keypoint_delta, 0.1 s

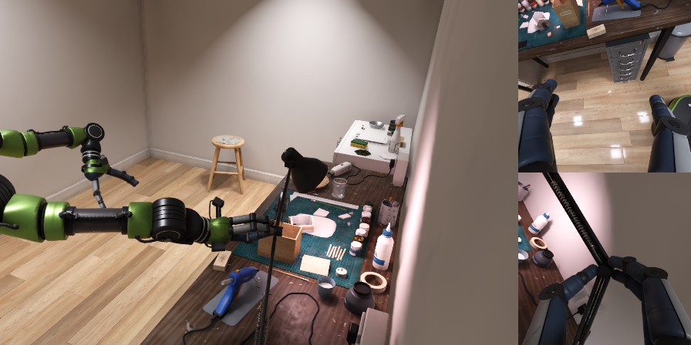R 49 493 774, 99 -1 15, 7 -84 -54, 15, tips 0 -17 145, 12 13 145, -12 16 146. L -459 655 1216, 68 71 -19, -50 25 -83, 126, tips 0 75 145, 12 -74 147, -12 -74 147. Camera 1601, 2 41 91, 100 -6 0

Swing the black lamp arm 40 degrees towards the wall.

R525497510506488456500513471t500510496i500495499m500491497 L500500500
